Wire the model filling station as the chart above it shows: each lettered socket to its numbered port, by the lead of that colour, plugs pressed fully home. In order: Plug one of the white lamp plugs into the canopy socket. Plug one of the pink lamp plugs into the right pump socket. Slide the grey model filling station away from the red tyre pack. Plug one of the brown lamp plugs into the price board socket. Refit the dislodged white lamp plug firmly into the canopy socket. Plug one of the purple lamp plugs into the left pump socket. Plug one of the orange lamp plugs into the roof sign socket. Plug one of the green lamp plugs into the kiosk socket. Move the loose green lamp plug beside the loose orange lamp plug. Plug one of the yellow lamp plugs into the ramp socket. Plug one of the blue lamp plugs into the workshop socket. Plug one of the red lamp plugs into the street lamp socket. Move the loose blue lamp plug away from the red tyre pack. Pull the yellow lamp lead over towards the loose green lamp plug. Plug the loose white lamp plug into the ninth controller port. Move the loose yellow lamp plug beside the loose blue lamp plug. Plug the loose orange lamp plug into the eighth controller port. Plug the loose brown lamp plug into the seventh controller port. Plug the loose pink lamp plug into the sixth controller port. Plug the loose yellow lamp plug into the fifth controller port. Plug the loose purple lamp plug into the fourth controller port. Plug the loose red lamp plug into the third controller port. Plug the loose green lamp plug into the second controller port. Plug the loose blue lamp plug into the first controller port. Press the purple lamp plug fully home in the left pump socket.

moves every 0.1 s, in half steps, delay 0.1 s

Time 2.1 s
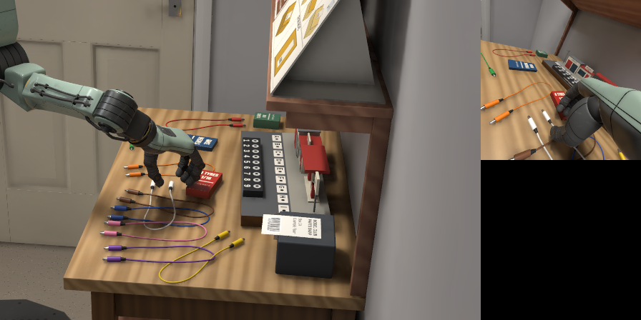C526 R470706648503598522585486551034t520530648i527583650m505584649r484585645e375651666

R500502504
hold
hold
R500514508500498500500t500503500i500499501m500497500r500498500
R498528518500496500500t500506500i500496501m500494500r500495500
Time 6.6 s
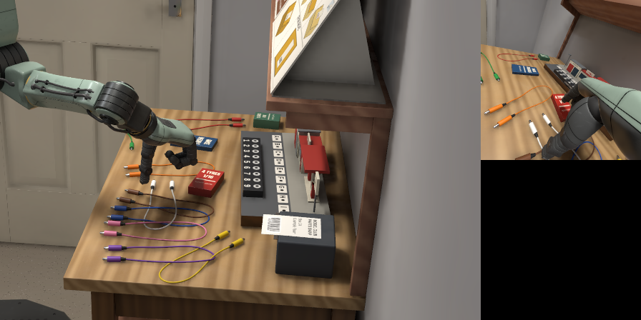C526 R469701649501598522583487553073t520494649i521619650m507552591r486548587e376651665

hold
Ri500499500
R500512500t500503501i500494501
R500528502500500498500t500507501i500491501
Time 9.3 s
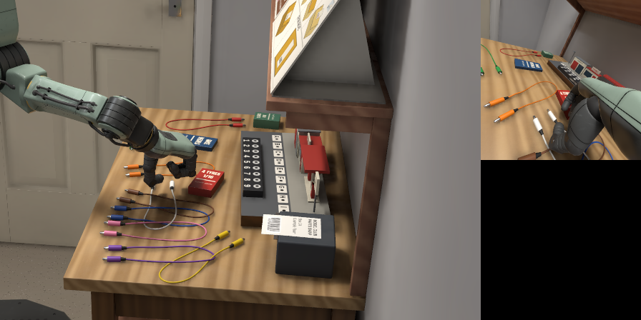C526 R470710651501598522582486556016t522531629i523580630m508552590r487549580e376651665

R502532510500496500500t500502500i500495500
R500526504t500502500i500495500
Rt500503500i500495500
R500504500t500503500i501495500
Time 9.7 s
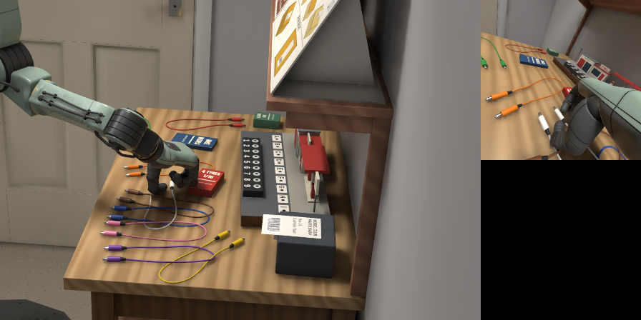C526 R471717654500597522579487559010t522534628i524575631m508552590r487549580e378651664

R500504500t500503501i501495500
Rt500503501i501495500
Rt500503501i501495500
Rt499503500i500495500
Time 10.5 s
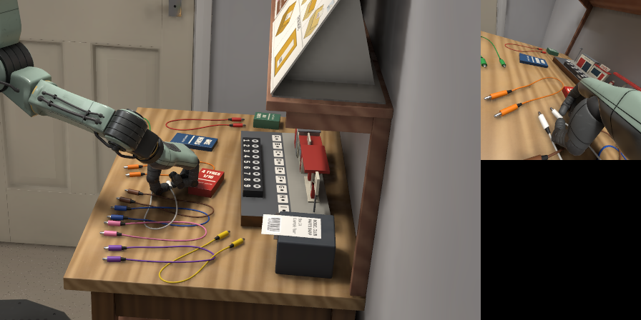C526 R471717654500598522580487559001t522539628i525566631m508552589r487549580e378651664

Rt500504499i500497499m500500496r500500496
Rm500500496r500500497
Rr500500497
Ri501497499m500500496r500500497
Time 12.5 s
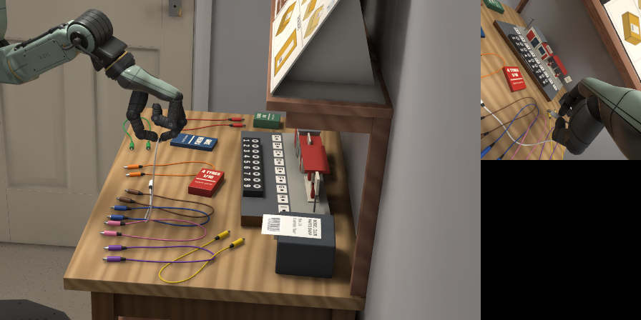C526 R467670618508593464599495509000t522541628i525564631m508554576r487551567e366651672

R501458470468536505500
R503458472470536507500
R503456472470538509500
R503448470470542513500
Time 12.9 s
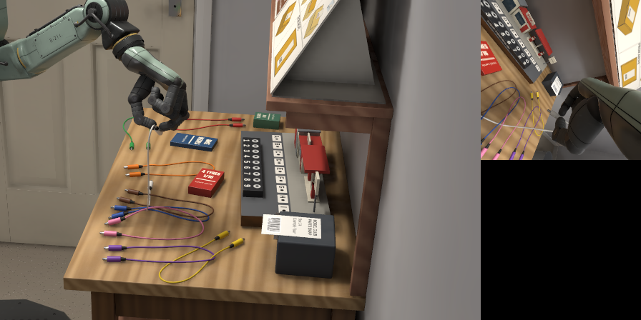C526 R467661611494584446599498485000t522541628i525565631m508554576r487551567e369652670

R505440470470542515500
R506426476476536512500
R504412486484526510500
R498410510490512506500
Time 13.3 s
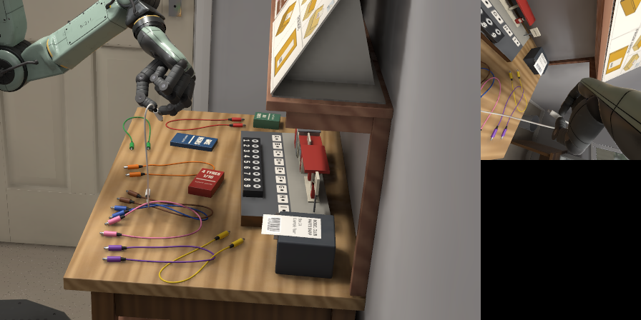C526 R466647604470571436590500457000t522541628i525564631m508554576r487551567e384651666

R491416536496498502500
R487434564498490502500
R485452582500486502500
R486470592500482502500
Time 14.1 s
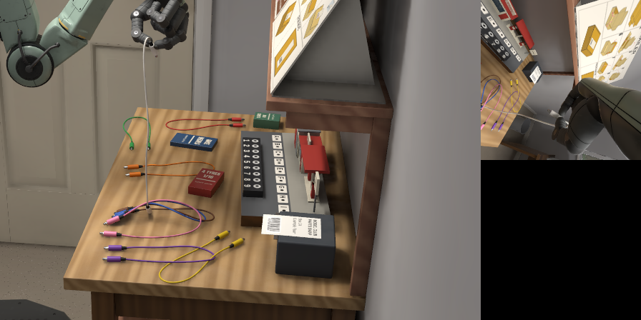C526 R461625635479567428596500472000t522541628i525565631m508554576r487551567e389650672

R498520596502478502500
R512536586500476502500
R525552574502476500500
R543562547502474500500
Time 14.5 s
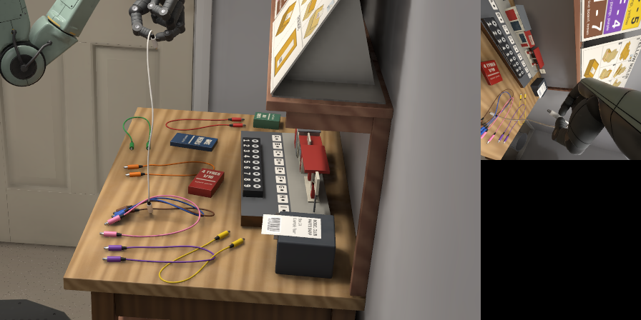C526 R461629652490566426599500487000t522541628i525565631m508554576r487551567e383651673

R556568519500468500500
R564570499498462500500
R570566489498456500500
R574562483498450498500
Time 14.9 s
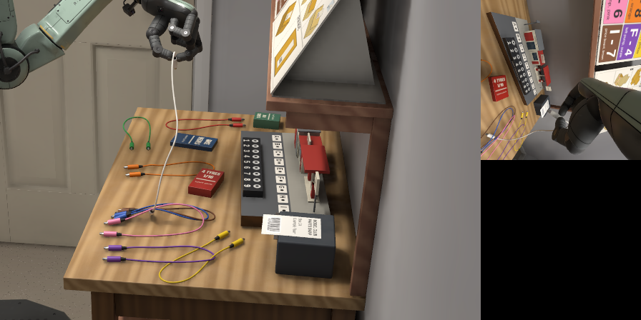C526 R476645658510565425599501514000t522541628i525565631m508554576r487551567e373652669

R578558479496446496500
R576550479498448496500
R572542479498454496500
R570538479498456494500
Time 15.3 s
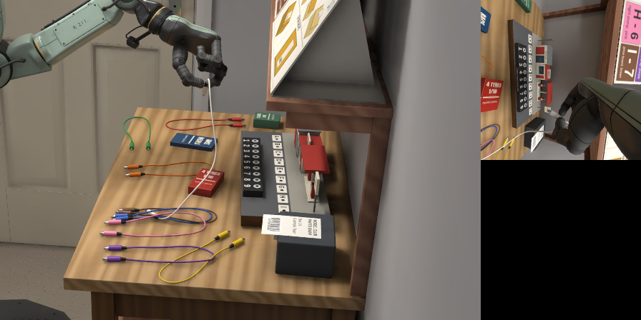C526 R491655654534563431589502545000t522541628i525565631m508554576r487551567e369652668

R570538479498458494500
R570540479498460496500
R576546477500460496500
R586556474500460496500
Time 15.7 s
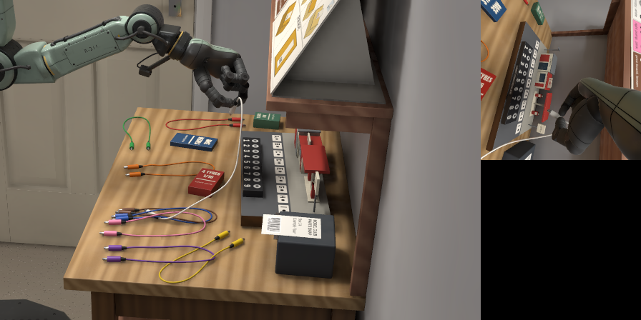C526 R508663650555561443571501570000t522541628i525565631m508554576r487551567e376651668

R586564474500468496500
R580570477500478496500
R572574481500486498500
R562578483
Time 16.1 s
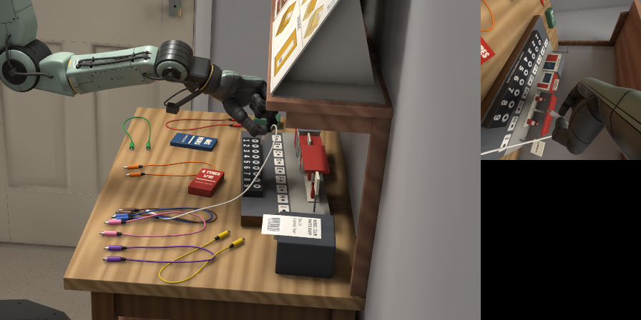C526 R529679645569559458552500586000t522541628i525565631m508554576r487551567e395649662

R548578485
R532566487
R518550490
R508530496
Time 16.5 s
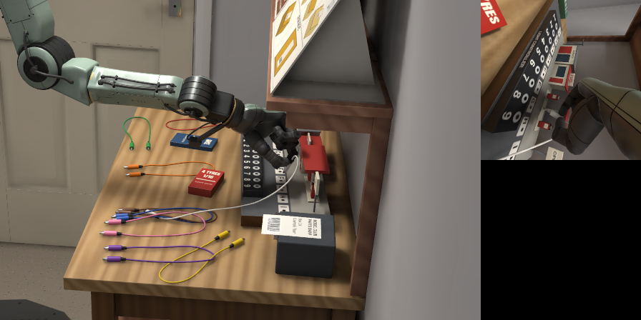C526 R538693643570559459550500586000t522541628i525565631m508554576r487551567e403646660

R504510500
R500502500500498500500t501507496i501495497
Rt500504498i500497499
Rm500499501r500500501
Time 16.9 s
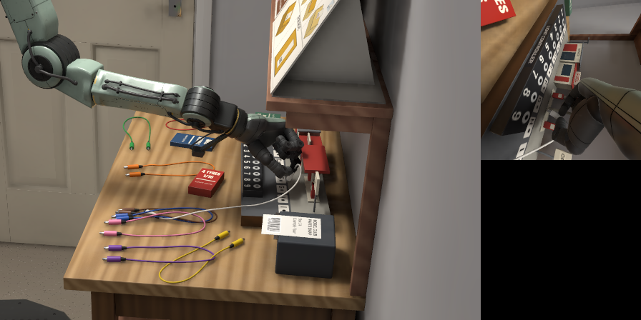C526 R539697642570559460550500587000t522541628i525565631m508554576r487551567e405646659

Rm500499502
Rr500500502
R498504500m500500502r500499502
R492516500t501503499
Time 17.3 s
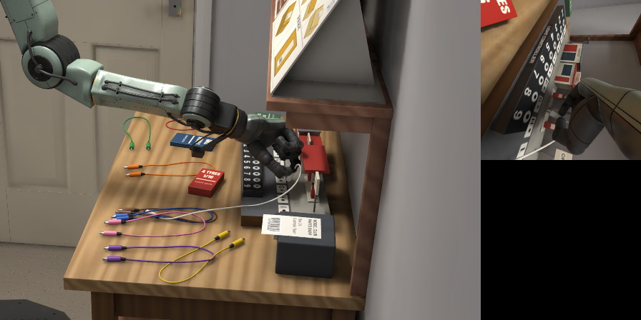C526 R539697642570559460550500587000t522542628i525565632m508553577r487551568e405646659

R486526498i501497498m500500502r500499501
R490524500t501502499r500500501
R496516500m500500502
R498508502i500498499r500500502
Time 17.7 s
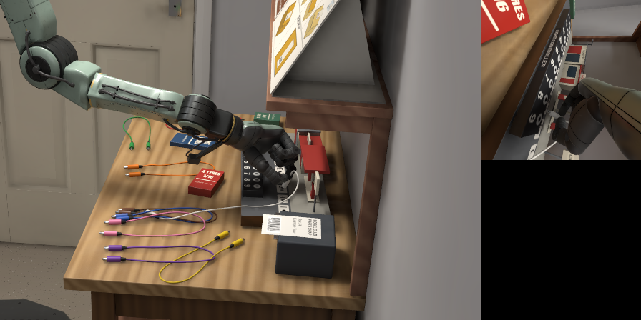C526 R537701642570559460550500587000t522541628i525565631m508553579r487550570e403646659

R498504502
R498502502m500499501
R496502502
R496500504
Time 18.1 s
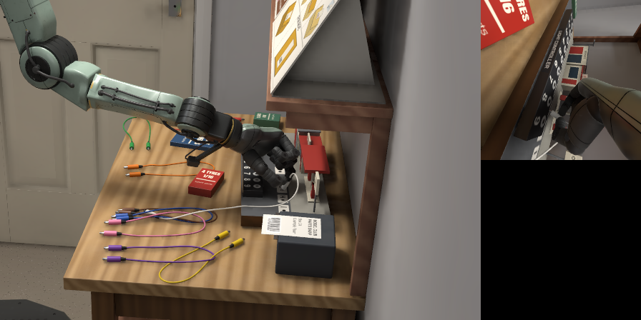C526 R537702642570559460550500587000t522541628i525565632m508553581r487550572e403646660

R496498506
R494498506
R492500506
R490500508
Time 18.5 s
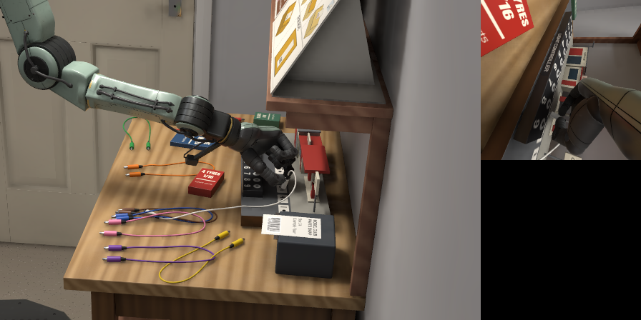C526 R536702643570559460550500587000t522541628i525565632m508552581r487550572e402647660

R490500508
hold
hold
hold
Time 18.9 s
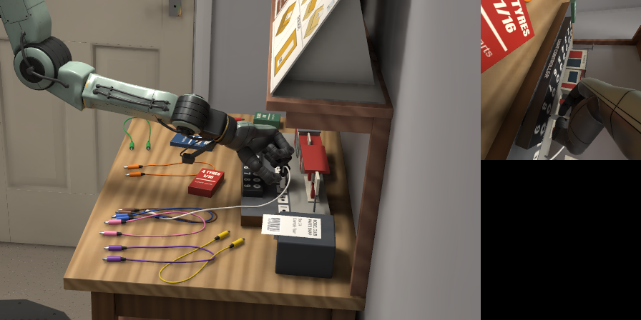C526 R534702645570559460550500587000t523541628i525565632m508552581r487550572e400647661

hold
hold
hold
hold
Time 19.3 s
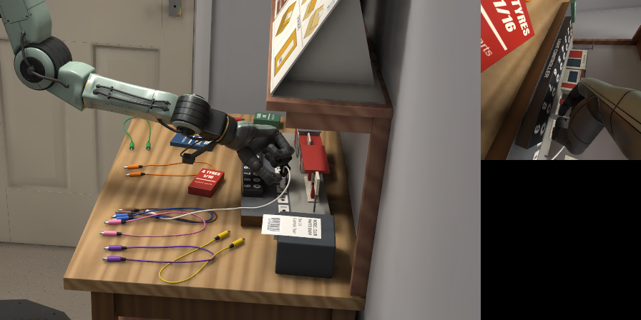C526 R534702645570559460550500587000t523541628i525565632m508552581r487550572e400647661

hold
hold
hold
hold
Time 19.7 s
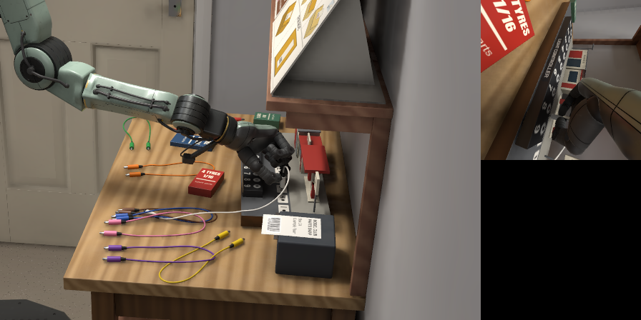C526 R534702645570559460550500587000t523541628i525565632m508552581r487550572e400647661

hold
hold
Rt500503499i501496498m500500501r500499501
Rt500506497i501494496
R498502500t501509496i502490495m500501498r500500498
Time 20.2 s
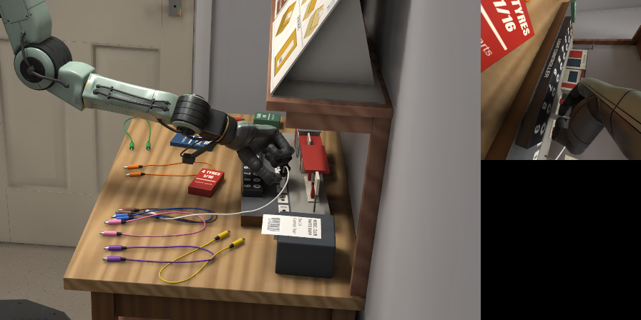C526 R534702645570559460550500587000t523541628i525565632m508552582r487549573e400647661

R498504500i502490494m500500497r500501497
R498506500t501511495i502489494m500500496r500501497
Rt501513494i502487492m500501497r500501497
R498506498t501515493i503486491
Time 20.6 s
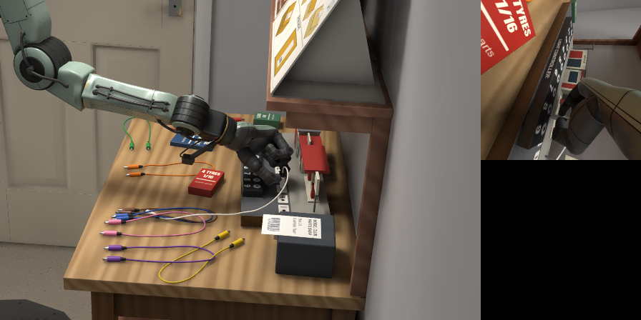C526 R534702645570559460550500587000t522541628i525565632m508553578r487550570e400647661

R498508498t502516492i502483490m500501498
Rt503518491i499482488r500501499
Rt505519489i503479485
Rt505520489i505478484
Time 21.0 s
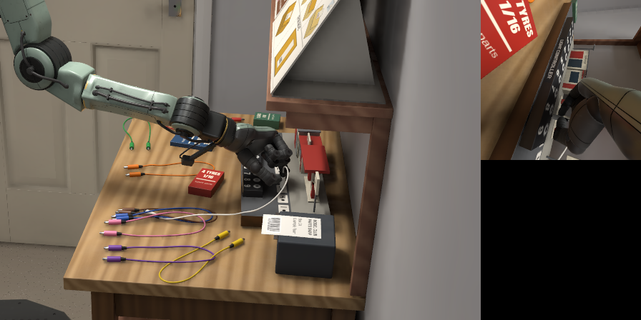C526 R534703645570559460550500587000t521542628i524566633m508554576r487552568e400647661

hold
hold
hold
R500504498
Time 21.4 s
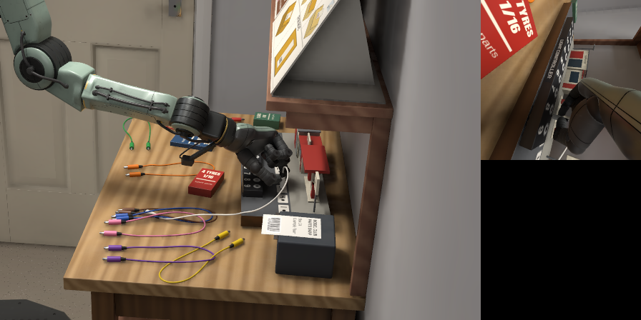C526 R534703645570559460550500587000t521542628i524566633m508554576r487552567e400647661

R498508498
R496514498
R496518498
R496520498
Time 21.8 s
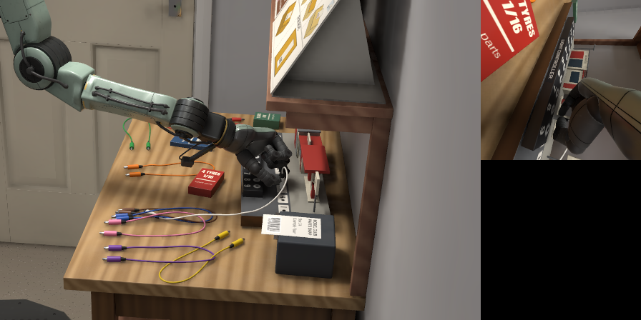C526 R533704645570559460550500587000t521542628i524566633m508554576r487552567e400647661

R496520498
R496520500
hold
R496512498
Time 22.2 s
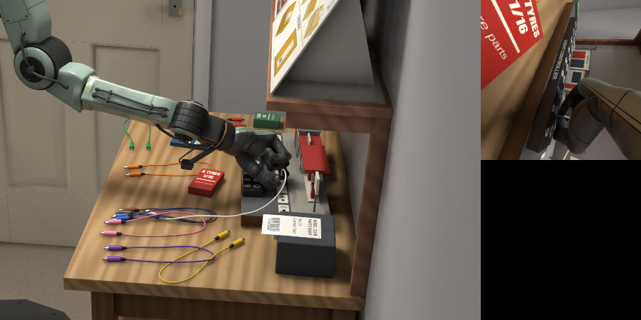C526 R533705645570559460550500587000t521543628i524566633m508554576r487552567e400647661

hold
hold
R498506500t502510495i502488493
R500502500500500500500t499500500i500499500
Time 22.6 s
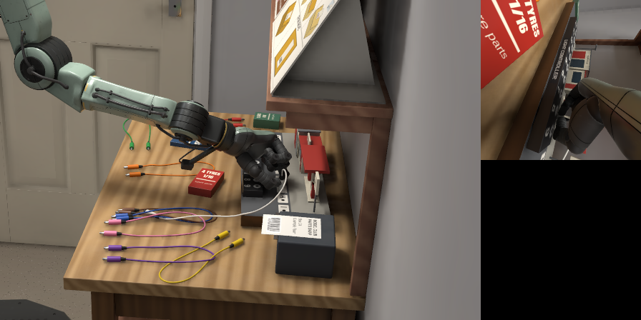C526 R533705645570559460550500587000t521543628i524566633m508554576r487552567e400647661

Rt500499500i500501500
R500500500
R496494502t501498500i500502500
R492486506t500498500
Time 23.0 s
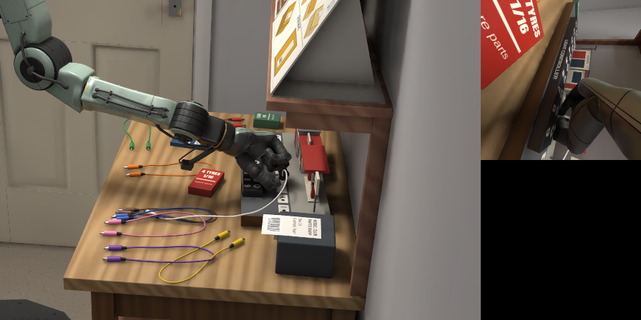C526 R533705644570559460550499587000t521542628i524567633m508554576r487552567e400647661

R486482508t500495500i499505499m500500501r500499501
R482478510t501493500i499509498m500499506r500498506
R478472512t501490500i499511498m500500507
R474470512t501489500i499511499m500500507r500499506
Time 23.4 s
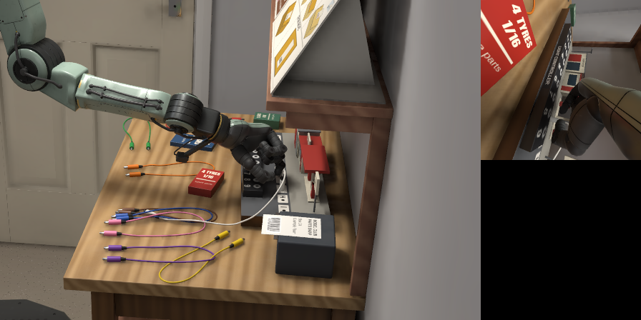C526 R530701646570559460550500587009t522536628i524574631m508553579r487550571e396648662

R464476505502500504500t500491502i499509500m500500507r500499506
R452482493506500510500t500496501m500499506r500499506
R436486477510500516500i500502500m500499505r500499504
R421488467514500524500t500502499
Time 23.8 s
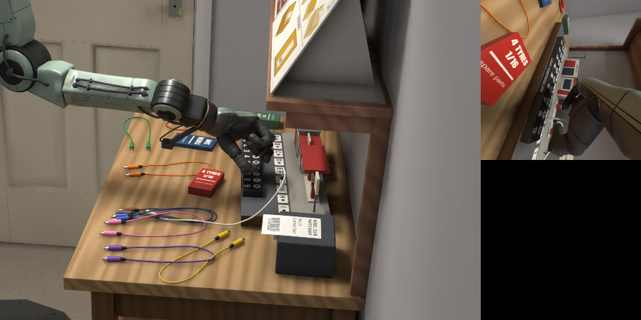C526 R520696646567563462550499587023t522526629i523584631m508553588r487549579e388650664

R409492458519500532500
R401498450521500536500
R397504446521498538500
R399508444521498540500
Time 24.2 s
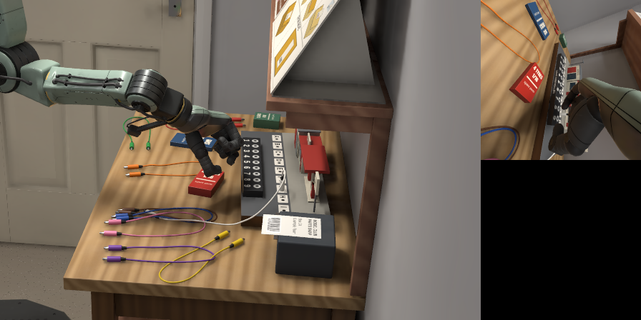C526 R496696636548584474549499587021t522528629i523584631m508552590r487548579e382651663

R401510442521500540500
R401514442521500540500
R401518444521498540500
R403522444519498540500
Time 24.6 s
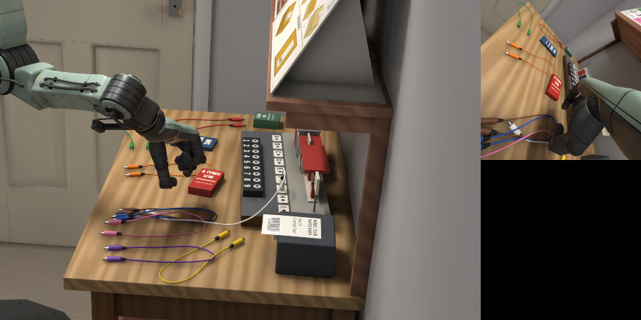C526 R472699624523597489548498588021t522528629i523584631m508552590r487548579e384650657

R413526450517500536500
R425526457515500532500
R441524467510498524500
R460520477506498514500
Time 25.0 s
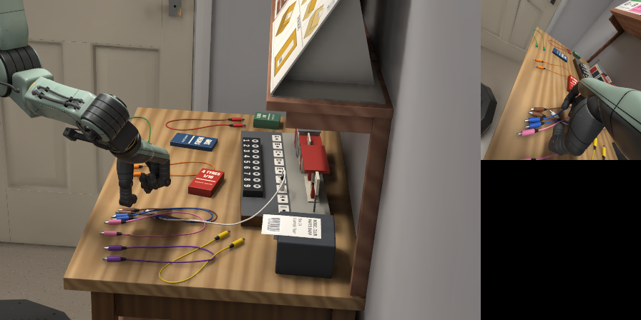C526 R455705615502600500548499588021t522528629i523584631m508552590r487548579e387649650

R478512488502500508500
R490506496
hold
hold
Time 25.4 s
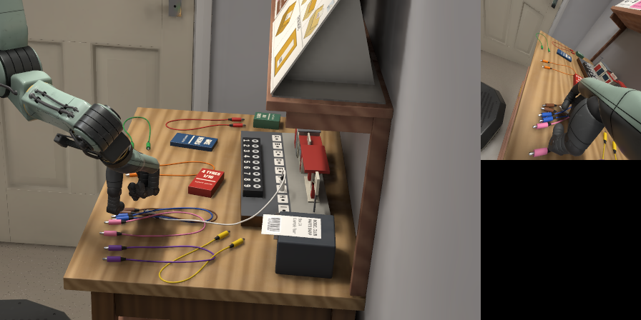C526 R451707613499600501548500588021t522528629i523584631m508552590r487548579e387648649

hold
R500494500
R500482500e500484500
R500468500e500466500
R500456500e500458500
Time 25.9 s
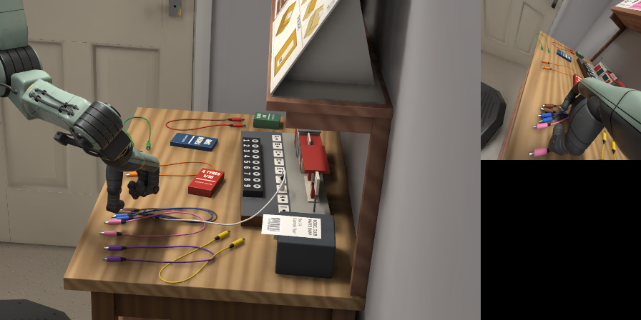C526 R451705613498600501548500588021t522528629i523584631m508552590r487548579e387647649

R500450500e500458500
R500452500e500458500
R500456500e500458500
R500462500e500460500
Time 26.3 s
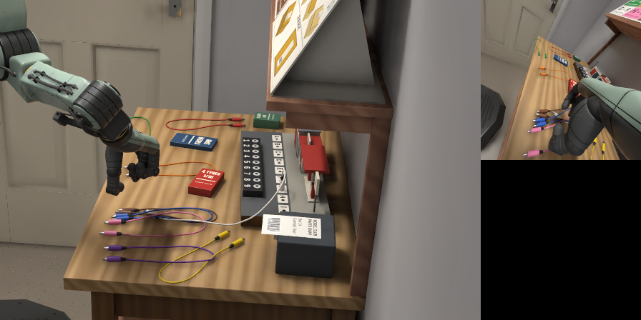C526 R451693613498600501548500588021t522528629i523584631m508552590r487548579e387636649

R500472500e500460500
R500486500e500472500
hold
hold
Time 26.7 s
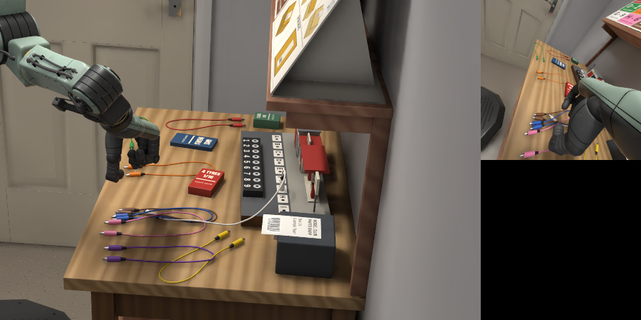C526 R451688613498600501548500588021t522528629i523584631m508552590r487548579e387630649

hold
hold
R502502500
R506506502500494502500
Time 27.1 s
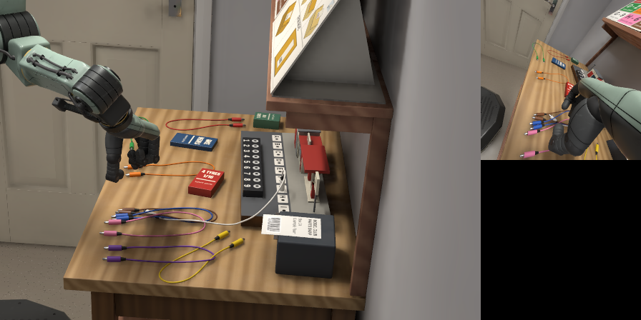C526 R451688613498600501548500588021t522528629i523584631m508552590r487548579e387630649

R508520502500478510500
R506536500500462518500
R506542500498450522500
R506544502496446522500
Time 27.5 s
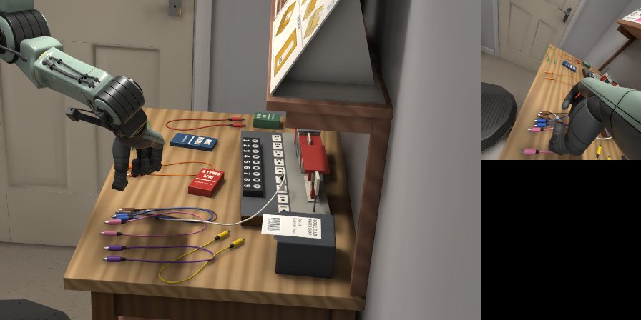C526 R452694614489599500528503596021t522528629i523584631m508552590r487548579e394628645

R504540502494450520500
R500536502492456518500
R498532502494466512500
R498526502496476508500
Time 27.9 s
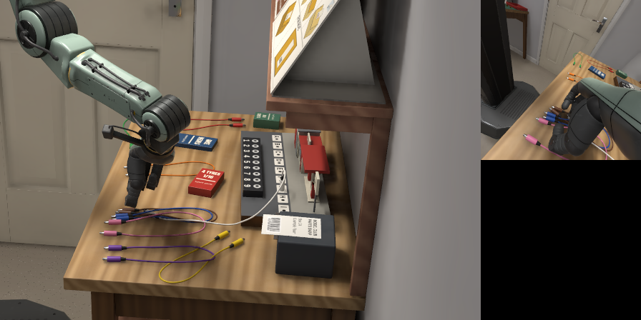C526 R452704614475596488488509599021t522528629i523584631m508552590r487548579e410621639

R498516500496488504500
R498506500
hold
hold
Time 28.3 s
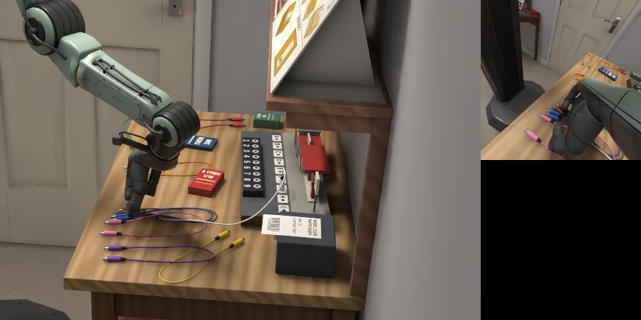C526 R452706613474595485482510598021t522528629i523584631m508552590r487548579e411620639

R478510496t500503500i500496500
R458522491t500507500i500494500
R450524489500498500500t500510500
R452522489t501504500i501494500
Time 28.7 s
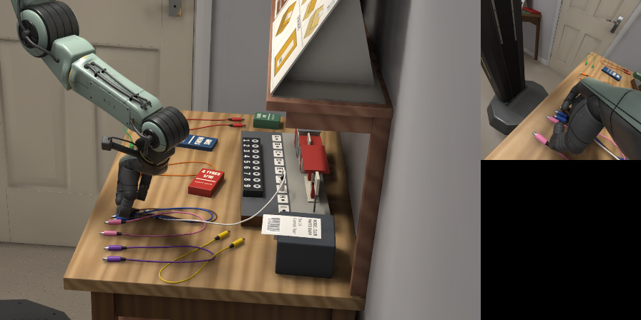C526 R446709612474596485482510598015t522532629i523580631m508552590r487548579e408622640

R452524491t501500500
R456524491500498500500t500499500
R474522494t500501500
R492520498
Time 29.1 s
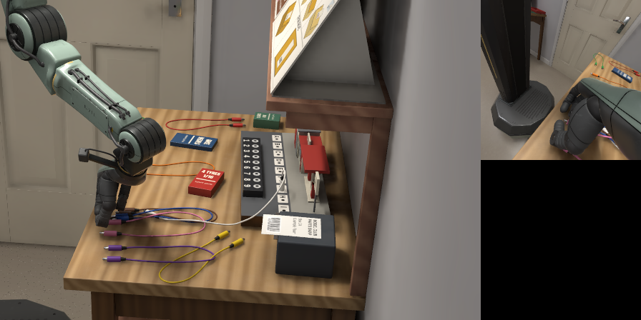C526 R436715610475596485481510598010t523535629i524575631m508552590r487548579e402624641

R504514500t500502499i500496498m500500499
R510506502t500501500i500499500m500501500
R518500502t500501500i500499500m500501500
R524498504t500504499i501497499m500500498r500500498
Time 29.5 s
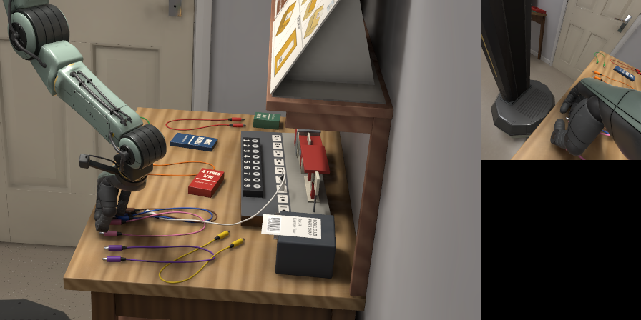C526 R438717610475596485481510598007t523537629i524574631m508553589r487548579e404623640

R528498505t500501500i500501500m500499500r500500501
R530498505m500500501r500500501
R528498505
R526498504
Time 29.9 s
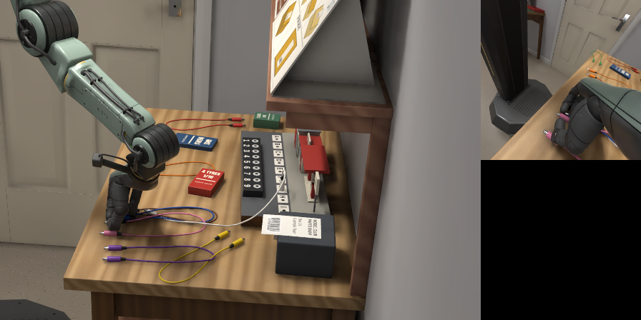C526 R444717611475596485481510598006t523538629i524574630m508553590r487548580e410620638

R518500504
R512500502
hold
hold
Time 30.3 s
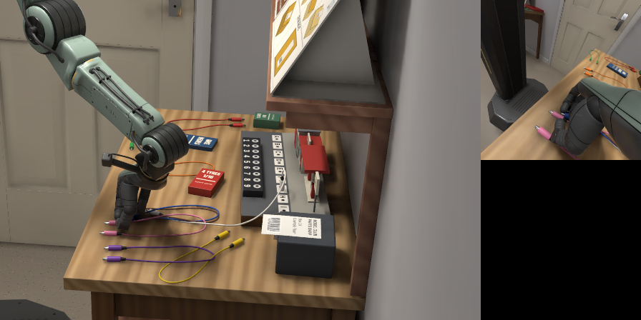C526 R447717612475596485481510598006t523538629i524575630m508553590r487548580e412619637

hold
R500500500
hold
Rt500502500i500498500
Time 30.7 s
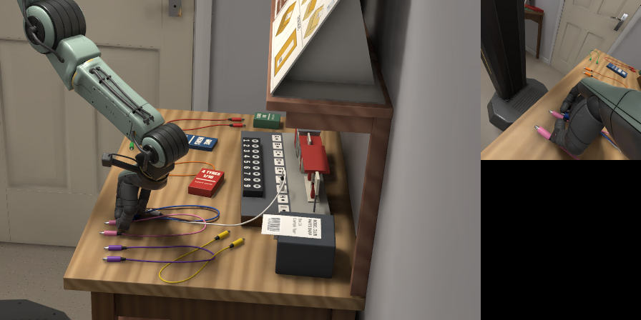C526 R447717612475596485481510598006t523538629i524575630m508553590r487548580e413619637

Rt499505500i500495500
hold
Rt500503500i501495500
Rt500499499i500499499
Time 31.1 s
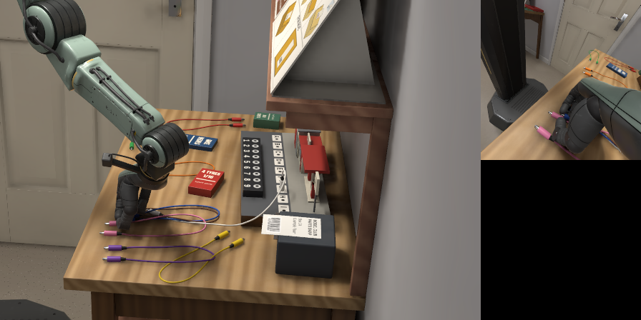C526 R447717612475596485481510598001t522541629i524571631m508553590r487548580e413619637

Rt501501498i501497498m500500498r500500498
Rt501502498m500499496r500500496
Rt501504499i501497499
Ri500497499m500500496r500500496
